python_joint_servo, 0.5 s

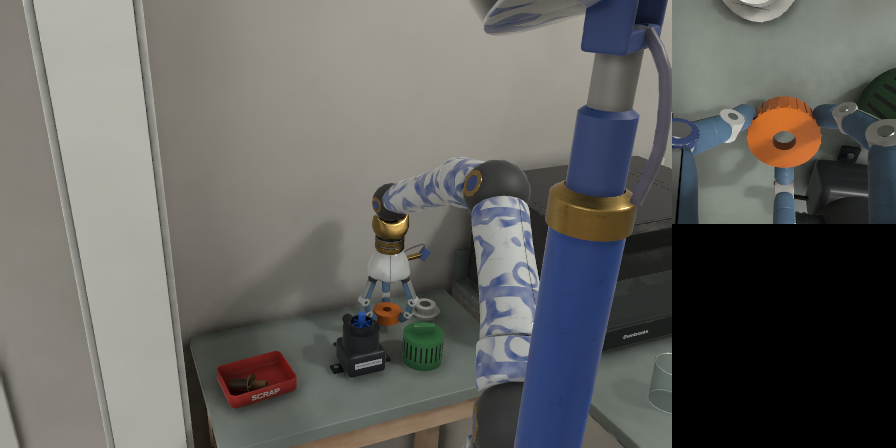R joints 46 49 32 77 -27 61 -150, 559 -251 910, 0 -1 -100, -78 63 -1, 52, tips 0 -34 146, 30 18 146, -29 17 146. Torso joints 528. Base. Camera -265 539 1622, 72 -56 -41, -62 -79 0
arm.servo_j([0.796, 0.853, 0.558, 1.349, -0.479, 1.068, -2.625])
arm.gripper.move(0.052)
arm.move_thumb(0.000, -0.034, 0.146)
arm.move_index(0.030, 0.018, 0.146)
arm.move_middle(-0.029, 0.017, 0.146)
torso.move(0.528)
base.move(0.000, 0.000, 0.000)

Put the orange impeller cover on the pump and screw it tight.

arm.servo_j([0.861, 0.598, 0.721, 1.567, -0.420, 1.137, -2.691])
arm.gripper.move(0.037)
arm.move_thumb(0.000, -0.023, 0.143)
arm.move_index(0.017, 0.009, 0.142)
arm.move_middle(-0.016, 0.009, 0.141)
